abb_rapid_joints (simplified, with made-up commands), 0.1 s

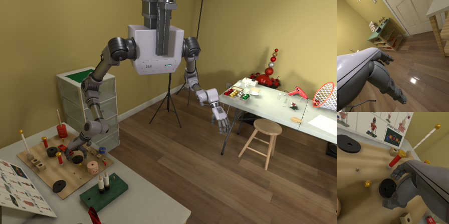R joints -36 28 104 -10 -83 120, 168 -518 32, -1 0 -100, -23 -97 0, 70, tips 15 4 124, 24 89 125, 5 89 125, -11 40 66, -27 38 59. L joints -38 22 132 0 -52 15, 306 344 152, 10 12 -99, -99 6 -9, 96, tips 15 12 123, 26 -105 124, 5 -106 125, -16 -106 122, -40 -102 103. Torso joints 686. Base. Camera 1152 -432 898, -77 37 -51, 39 92 7
T_ROB_R: MoveAbsJ [-35.8,27.9,103.5,-9.9,-82.8,119.5], v10, fine, tool0;
T_ROB_R: g_MoveTo 70.0;
T_ROB_R: Set_thumb [14.8,4.1,124.3];
T_ROB_R: Set_index [24.3,88.8,125.2];
T_ROB_R: Set_middle [5.0,89.3,125.3];
T_ROB_R: Set_ring [-11.3,40.1,65.9];
T_ROB_R: Set_little [-27.1,37.8,59.2];
T_ROB_L: MoveAbsJ [-38.0,22.4,131.9,0.4,-51.8,15.2], v10, fine, tool0;
T_ROB_L: g_MoveTo 96.0;
T_ROB_L: Set_thumb [15.0,12.0,123.1];
T_ROB_L: Set_index [25.9,-105.4,124.4];
T_ROB_L: Set_middle [5.0,-106.2,125.3];
T_ROB_L: Set_ring [-16.1,-106.3,121.7];
T_ROB_L: Set_little [-39.7,-102.0,103.2];
Set_torso [686.5];
Set_base [0.0,0.0,0.0];

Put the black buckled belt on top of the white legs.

T_ROB_R: MoveAbsJ [-34.4,26.6,101.1,-11.1,-81.4,118.9], v100, fine, tool0;
T_ROB_R: g_MoveTo 70.2;
T_ROB_R: Set_thumb [14.9,3.9,124.3];
T_ROB_R: Set_index [24.5,89.0,125.2];
T_ROB_R: Set_middle [5.0,89.5,125.4];
T_ROB_R: Set_ring [-11.4,40.1,66.0];
T_ROB_R: Set_little [-27.1,37.8,59.3];
